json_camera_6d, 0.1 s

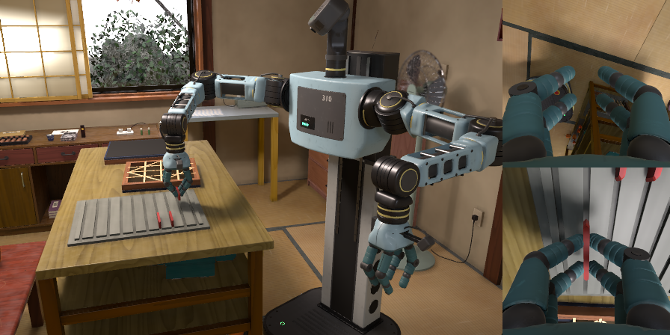R -238 75 1447, 0 95 31, -96 9 -28, 0, tips 19 -7 130, 19 8 131, -19 8 131, -19 -8 130. L 278 228 899, 3 96 27, -86 17 -49, 24, tips 19 20 131, 19 -20 131, -19 -20 130, -19 21 131. Base. Camera 587, 0 -95 -31
{"right": {"position": [-0.238, 0.075, 1.447], "rotation": [0.295, 0.295, -0.909, -0.955, 0.092, -0.281], "gripper": 0.000, "thumb": [0.019, -0.007, 0.130], "index": [0.019, 0.008, 0.131], "middle": [-0.019, 0.008, 0.131], "ring": [-0.019, -0.008, 0.130]}, "left": {"position": [0.278, 0.228, 0.899], "rotation": [0.513, 0.219, -0.830, -0.858, 0.167, -0.486], "gripper": 0.024, "thumb": [0.019, 0.020, 0.131], "index": [0.019, -0.020, 0.131], "middle": [-0.019, -0.020, 0.130], "ring": [-0.019, 0.021, 0.131]}, "base": [0.000, 0.000, 0.000]}

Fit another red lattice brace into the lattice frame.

{"right": {"position": [-0.260, 0.044, 1.487], "rotation": [0.386, 0.278, -0.880, -0.923, 0.117, -0.367], "gripper": 0.000, "thumb": [0.019, 0.021, 0.110], "index": [0.019, -0.035, 0.093], "middle": [-0.019, -0.034, 0.094], "ring": [-0.019, 0.032, 0.096]}, "left": {"position": [0.277, 0.228, 0.899], "rotation": [0.513, 0.219, -0.830, -0.858, 0.168, -0.486], "gripper": 0.024, "thumb": [0.019, 0.021, 0.131], "index": [0.019, -0.021, 0.131], "middle": [-0.019, -0.020, 0.130], "ring": [-0.019, 0.021, 0.131]}, "base": [0.000, 0.000, 0.001]}
